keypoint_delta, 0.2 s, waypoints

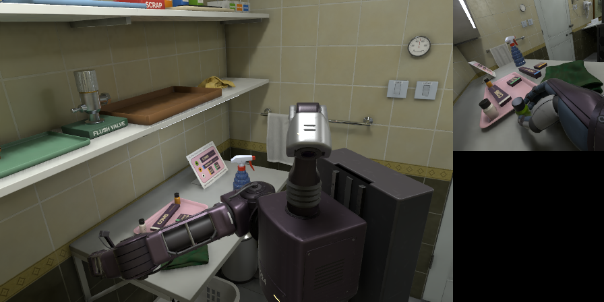R -330 683 886, -18 47 86, 98 0 20, 18, tips 12 24 104, 20 56 105, 5 54 105, -8 35 47, -18 35 43. Base. Camera 1564, -2 37 93, 100 4 0

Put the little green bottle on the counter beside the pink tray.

R500500500505500501496500499t500498500i500501500m500501500r500500500l500500500 B500500500
